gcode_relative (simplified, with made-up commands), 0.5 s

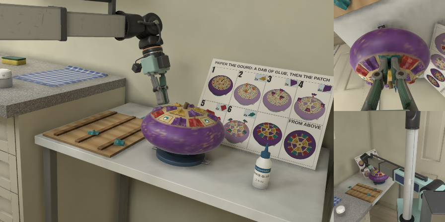R 698 459 956, 28 -26 -92, 69 73 0, 6. Base. Camera 683 -514 1215, 3 96 -29, 100 -1 8

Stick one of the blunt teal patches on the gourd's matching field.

G91 G1 X0.6 Y-1.6 Z-3.3 A0.0 B0.0 C0.0 S0.0
